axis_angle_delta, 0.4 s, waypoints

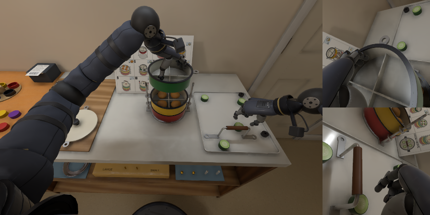R 531 -258 925, 20 -7 -98, 33 94 0, 31, tips 15 15 125, 15 79 125, 6 43 74, -10 40 66, -21 39 60. L 566 76 1071, -4 5 -100, -84 54 6, 96, tips 14 11 121, 22 -131 106, 4 -130 109, -13 -131 105, -31 -125 83. Base. Head 12 48. Camera 128 16 1381, 66 14 -74, 21 -98 0

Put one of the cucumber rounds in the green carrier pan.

right position: 0.0 0.1 -0.1; rotation: -0.88 -0.14 -0.46 0.1; gripper: 3.1; thumb: 0.0 0.0 0.0; middle: 0.0 0.0 0.0; ring: 0.0 -0.1 -0.1; little: -0.1 0.0 -0.1
left position: 0.0 -0.1 -4.1; rotation: -0.80 -0.53 0.28 0.3; thumb: 1.2 4.7 -4.2; index: 0.0 -0.1 -0.1; middle: -0.5 -2.2 -1.9; ring: -0.4 -2.0 -1.9; little: 0.0 -0.1 -0.1
base: 0.0 0.0 0.0
